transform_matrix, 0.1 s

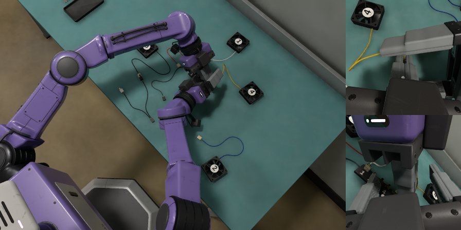R 661 75 59, 93 19 -33, 38 -56 74, 90. L 660 60 51, -1 -71 -71, -100 2 -1, 4. Camera 299 -161 921, 21 24 -95, 73 -68 -1
right matrix: 0.040 0.377 0.926 0.661 0.805 -0.560 0.193 0.075 0.592 0.738 -0.326 0.059; gripper: 0.090
left matrix: -0.020 -1.000 -0.011 0.660 -0.707 0.022 -0.707 0.060 0.707 -0.006 -0.707 0.051; gripper: 0.004

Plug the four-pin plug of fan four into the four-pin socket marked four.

right matrix: 0.049 0.386 0.921 0.664 0.817 -0.546 0.186 0.077 0.574 0.744 -0.342 0.044; gripper: 0.094
left matrix: -0.015 -1.000 -0.016 0.664 -0.706 0.022 -0.708 0.071 0.708 0.000 -0.706 0.051; gripper: 0.000
